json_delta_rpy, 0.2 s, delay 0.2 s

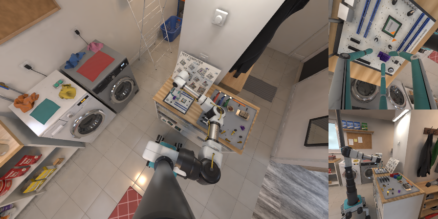R 578 104 62, -7 6 -100, -96 25 8, 51, tips 0 -44 202, 22 13 199, -22 13 199. Base. Camera 40 18 1059, 33 13 -93, 37 -93 0

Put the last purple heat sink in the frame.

{"arm": {"position": {"x": -5.1, "y": -56.0, "z": 2.1}, "rotation": {"roll": -0.8, "pitch": 0.2, "yaw": -10.0}, "grip": 0.23}}
